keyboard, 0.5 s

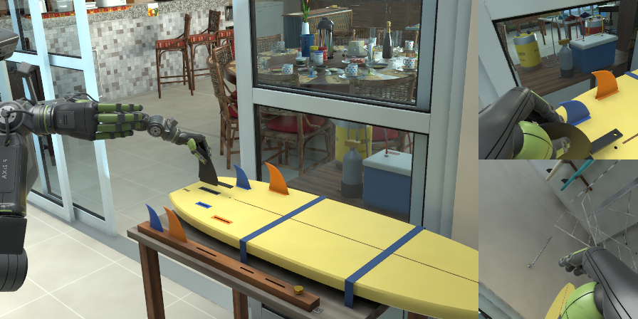R -257 275 1127, 77 13 62, 64 -11 -76, 96, tips 15 -12 123, 21 106 124, 4 106 125, -13 107 122, -28 104 102. L -159 684 1953, 44 84 -30, -76 18 -62, 0, tips 15 -38 124, 21 -55 125, 4 -52 125, -12 -48 122, -28 -51 109. Base. Camera 1630, -2 33 94, 100 5 0

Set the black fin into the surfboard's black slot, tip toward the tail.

L> a1 f3 w1 x1
